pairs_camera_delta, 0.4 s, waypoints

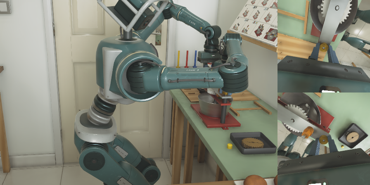R 361 -5 1315, -2 94 34, 80 22 -57, 27. L 334 -76 1513, -1 95 33, -98 6 -20, 27. Base. Camera 579, 1 -94 -33

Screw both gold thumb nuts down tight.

R: position x=+1 y=+2 z=+0 rotation rx=-0.7 ry=+41.9 rz=+14.6 grip=-27 | L: position x=+0 y=+1 z=+0 rotation rx=-0.6 ry=+41.6 rz=+14.5 grip=-27 | base forward=+0 left=+0 turn_left=+0.0
